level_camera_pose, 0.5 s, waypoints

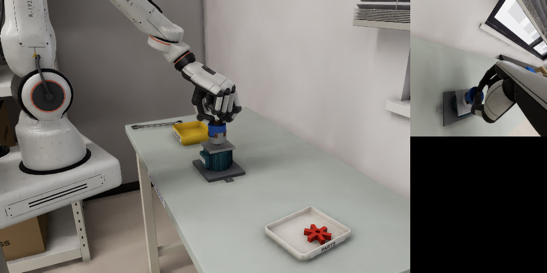R 24 364 1007, 1 100 -1, 96 -1 -29, 3, tips 24 48 154, 26 81 157, 9 64 89, -14 61 80, -31 59 72. Camera 1314, -1 37 93, 100 4 0
R506591502501600499596499471003t500500500i500500500m500500500r500500500l500500500

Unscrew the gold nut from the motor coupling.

R506588502501600499596499471026t498482504i497519500m500499508r500499506l501497507
